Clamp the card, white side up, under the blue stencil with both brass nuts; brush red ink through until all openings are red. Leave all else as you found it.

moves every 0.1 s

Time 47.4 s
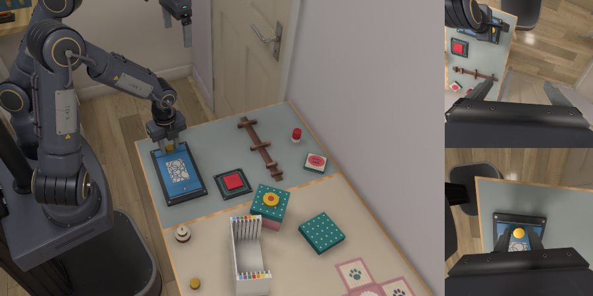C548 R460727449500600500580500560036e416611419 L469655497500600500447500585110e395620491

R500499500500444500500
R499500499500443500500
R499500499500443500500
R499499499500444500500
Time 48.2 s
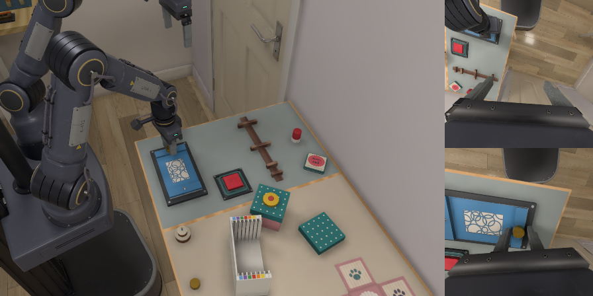C548 R460727449500600500436500577036e430610405 L469655497500600500447500585110e395620491

R499499499500444500500
R499499500500443500500
R499500500500443500500
R499500500500443500500
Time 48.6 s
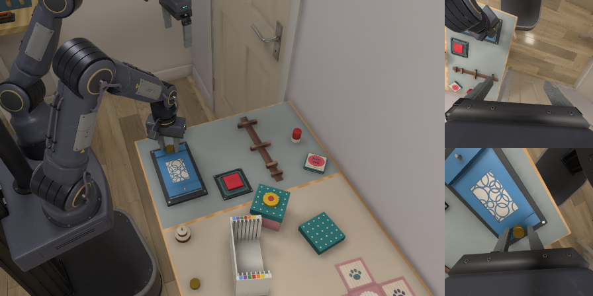C548 R460727449500600500400500508036e434612401 L469655497500600500447500585110e395620491

R499499499500443500500
R499499499500443500500
R499499500500443500500
R499500500500443500500
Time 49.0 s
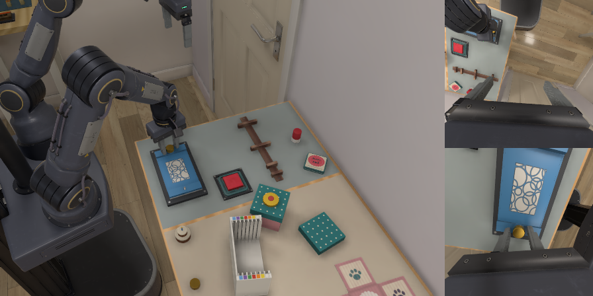C548 R460727449500600500425500434036e439613397 L469655497500600500447500585110e395620491

R499500500500443500500
R499500500500443500500
R499499500500443500500
R499499500500443500500e508504494
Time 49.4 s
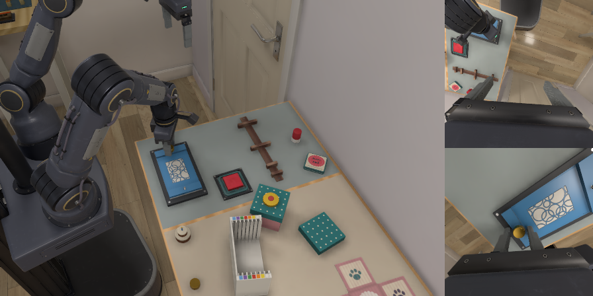C548 R460727449500600500496500400036e444615394 L469655497500600500447500585110e395620491

R499499500501444500500
R499500500500446500500
R499500499500465500500
R499499500500486500500
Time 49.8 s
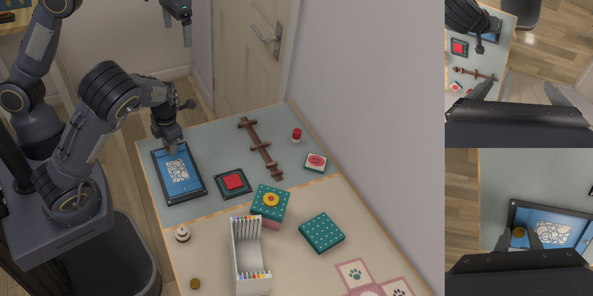C548 R460727449500600500561500421036e447617391 L469655497500600500447500585110e395620491

hold
R499499500500500499464
hold
hold
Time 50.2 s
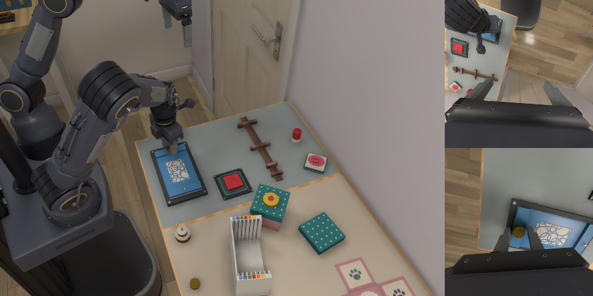C548 R460727449500600500563499422036e446617391 L469655497500600500447500585110e395620491

hold
hold
hold
hold
hold
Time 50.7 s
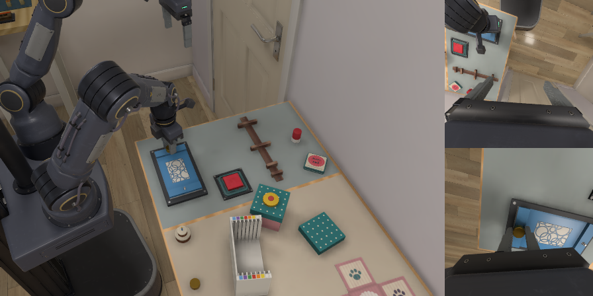C548 R460727449500600500563500422025e446617391 L469655497500600500447500585110e395620491

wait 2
R499499500500504500500
R499500500500523500500
R499500500501543500500
R499500500501555500500
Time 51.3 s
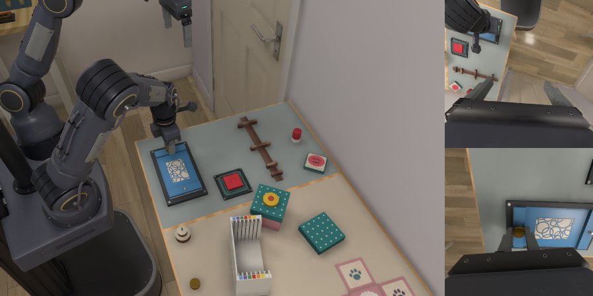C548 R460727449500600500537500407025e445616392 L469655497500600500447500585110e395620491

R499500500501558500500
R499500500500557500500
R499500500501558500500
R499500500501558500500
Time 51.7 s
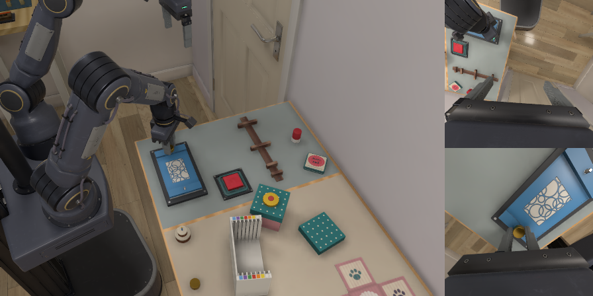C548 R460727449500600500459500409025e441614395 L469655497500600500447500585110e395620491

R499499500501557500500
R499499500500557500500e488495511
R499500500500557500500
R499499500500558500500
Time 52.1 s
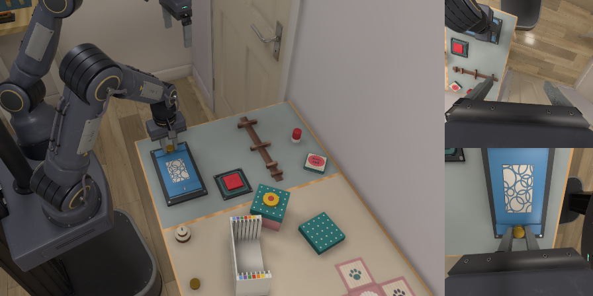C548 R460727449500600500405500468025e437612399 L469655497500600500447500585110e395620491

R499499500500556500500
R499499500500557500500
R499499500500557500500
R499499500500558500500
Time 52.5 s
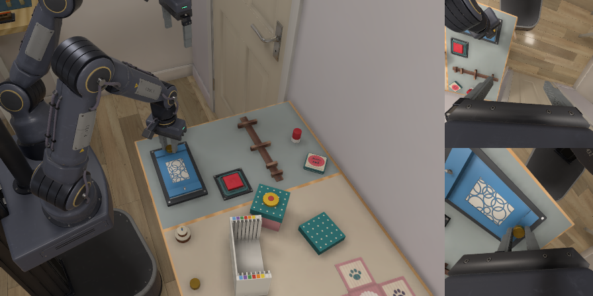C548 R460727449500600500411500545025e432611403 L469655497500600500447500585110e395620491

R499499500500557500500
R499499500500558500500e485498515
R499500500500557500500
R499499500500558500500
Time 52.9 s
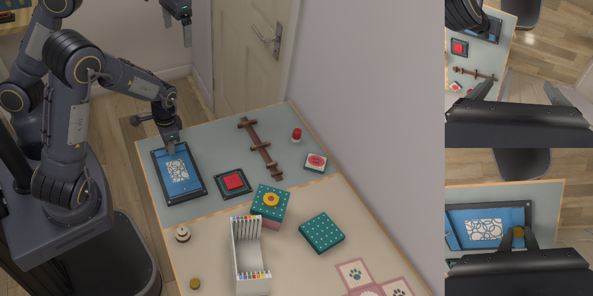C548 R460727449500600500472500596025e426610408 L469655497500600500447500585110e395620491

R499499500500557500500
R499500500500557500500
R499500500500557500500
R499500500500557500500
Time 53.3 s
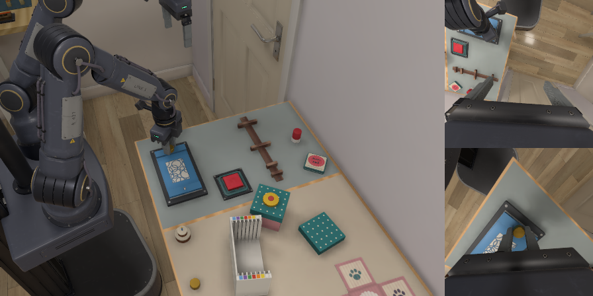C548 R460727449500600500550500587025e420610414 L469655497500600500447500585110e395620491

R499499500500553500500
R499499500500534499500
R499499500500514499500
hold
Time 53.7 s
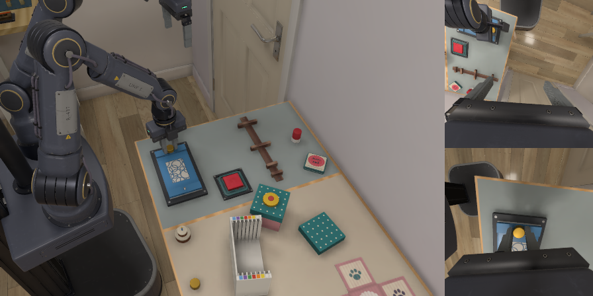C548 R460727449500600500586500552025e415611419 L469655497500600500447500585110e395620491

hold
R499499500500521500500
R499500500500544500500e483506519
R499500500500556500500
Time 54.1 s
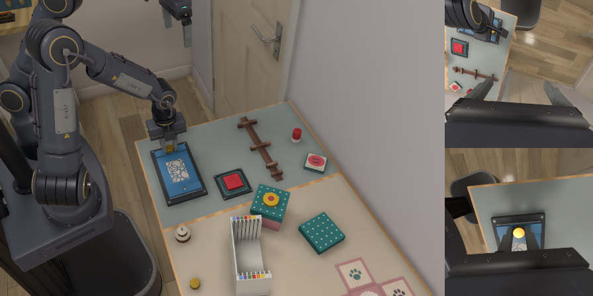C548 R460727449500600500597500525025e412612422 L469655497500600500447500584110e395620491

R499500500500557500500
R499500500500556500500
R499500500500558500500
R499500499500558500500
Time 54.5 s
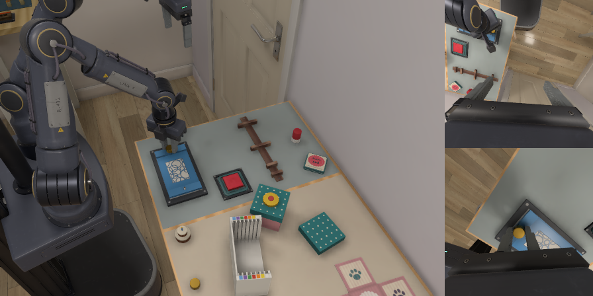C548 R460727449500600500586500449026e404616432 L469655497500600500447500585110e395621491

R499500499500555500500
R499500499500537500500
hold
hold
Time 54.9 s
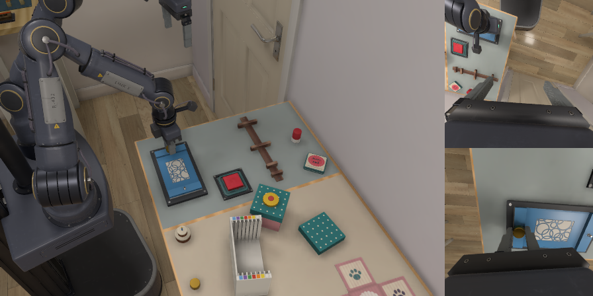C548 R460727449500600500549500413025e399620438 L469655497500600500447500585110e395621491

hold
R498500499500512500500e492511514
R498500499500521500500e484520524
R499500500500518500500
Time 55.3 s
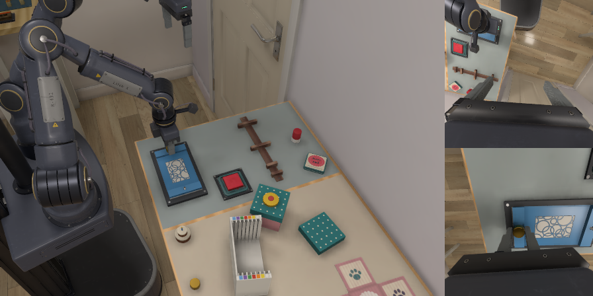C548 R460727449500600500536500407025e396623442 L469655497500600500447500585110e395620491

hold
R499500500500502500500
hold
hold
R499500500500500500520
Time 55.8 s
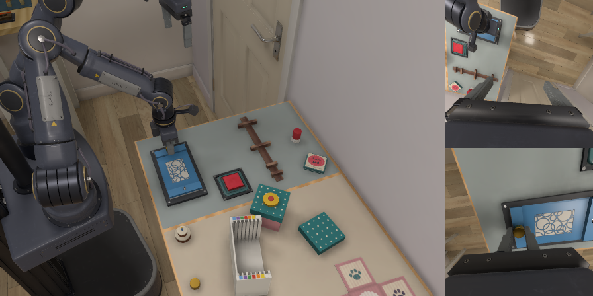C548 R460727449500600500530500405025e394625444 L469655497500600500447500585110e395620491

hold
hold
hold
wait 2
R500498499
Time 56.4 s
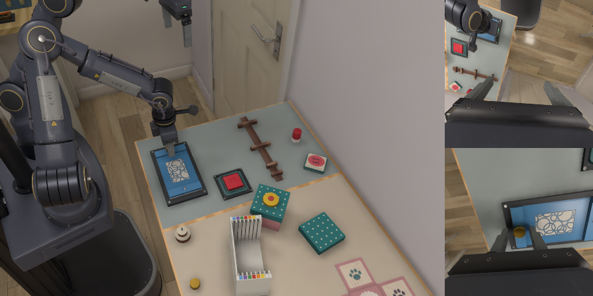C548 R460727449500600500530500405045e394625444 L469655497500600500447500584110e395620491

R500493499e494505504
R500485499e488507505
R499473497500495500500e487499496
R500465492500490500500
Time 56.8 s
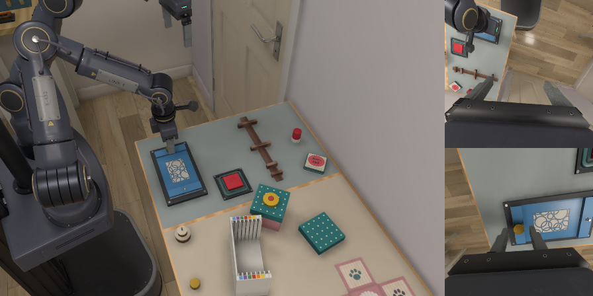C548 R460722449500600500532500405045e390626444 L469655497500600500447500585110e395621491

R504470476500485500500
R509481458500482500500
R512491447500481500500
R513496443500481500500
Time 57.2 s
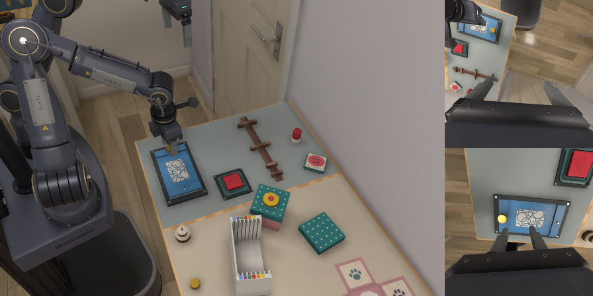C548 R463713434500600500553500415045e394617433 L469655497500600500447500585110e395620491

R512498443499482500500
R512499443499482500500
R512499443499482500500
R513500442500482500500
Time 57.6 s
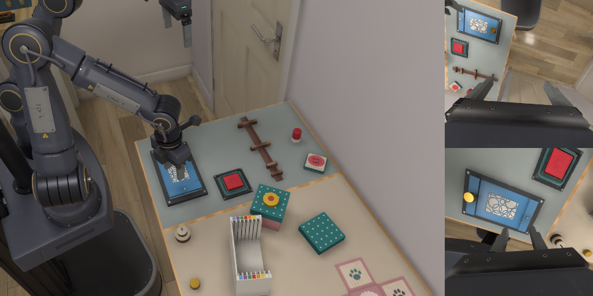C548 R468712411500600500574500432045e404610419 L469655497500600500447500584110e395620491

R512500443500483500500
R512499444499483499500
R512499443499482499500e520493457
R512499444499482500500e519496454
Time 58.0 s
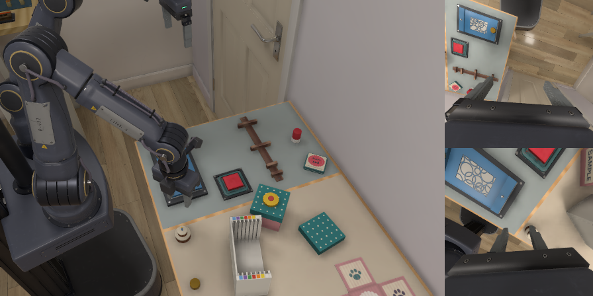C548 R473712388500600500588500452045e413606402 L469655497500600500447500585110e395620491

R513499442500482500500e518498452
R512499443499482500500e515501453
R511500444499483499500e511504450
R511501447499483499500e507507445
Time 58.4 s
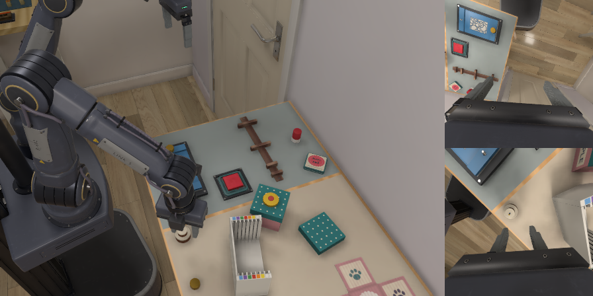C548 R478713365500600500597500476045e418606381 L469655497500600500447500585110e395620491

R509501458500486500500e506508460
R506500471500490500500e509505487
R504501478499492500500e515502509
R504502480499492499500e520502515
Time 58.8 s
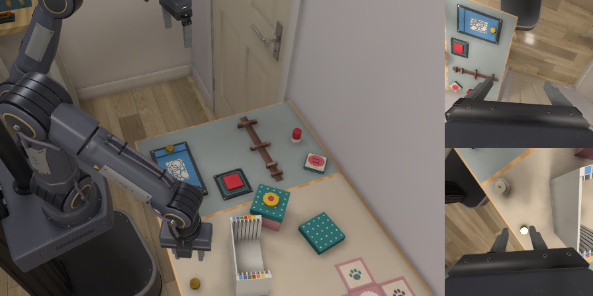C548 R481713351500600500600500493045e422608372 L469655497500600500447500585110e395621491

R504506478499491499500
R503516480500489500500
R503525484500488500500
R501525491500491500500
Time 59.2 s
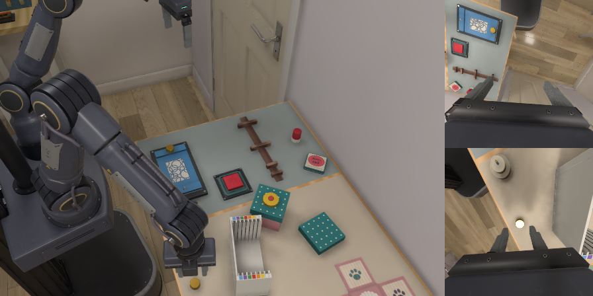C548 R483720343500600500600500508045e434611377 L469655497500600500447500585110e395620491

R499518497
R498508500
R498502500
hold
hold
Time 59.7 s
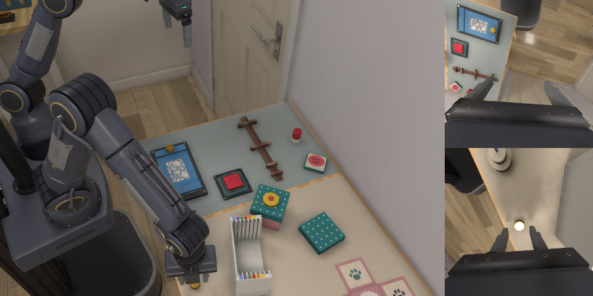C548 R483725342500600500599500511045e438613378 L469655497500600500447500585110e395620491

hold
hold
R499498500
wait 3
R499503501
